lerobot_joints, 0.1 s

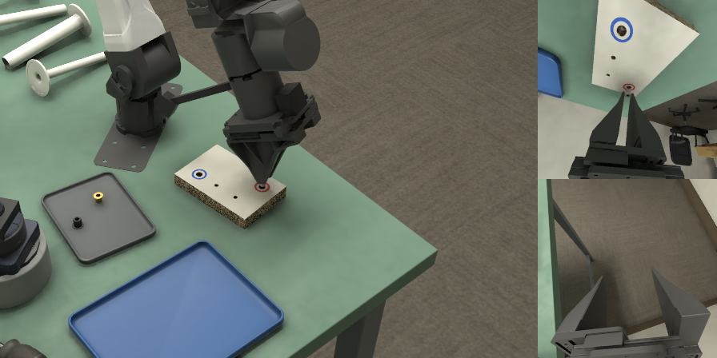R joints -43 -20 141 44 46 91, 320 -337 920, 61 38 -69, 70 -67 25, 75. L joints 29 -25 144 35 94 11, 254 195 841, 42 -16 -90, 31 95 -3, 11. Camera 379 -532 1513, -12 73 -68, 98 20 5
{"right_j1.pos": -43.0, "right_j2.pos": -19.9, "right_j3.pos": 140.6, "right_j4.pos": 44.1, "right_j5.pos": 45.8, "right_j6.pos": 90.9, "right_grip.pos": 100, "left_j1.pos": 29.1, "left_j2.pos": -25.3, "left_j3.pos": 143.7, "left_j4.pos": 35.4, "left_j5.pos": 93.6, "left_j6.pos": 10.7, "left_grip.pos": 15}

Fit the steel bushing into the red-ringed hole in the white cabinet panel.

{"right_j1.pos": -43.0, "right_j2.pos": -19.9, "right_j3.pos": 140.6, "right_j4.pos": 44.1, "right_j5.pos": 45.8, "right_j6.pos": 90.9, "right_grip.pos": 100, "left_j1.pos": 29.1, "left_j2.pos": -24.4, "left_j3.pos": 143.7, "left_j4.pos": 35.4, "left_j5.pos": 93.6, "left_j6.pos": 10.7, "left_grip.pos": 11}
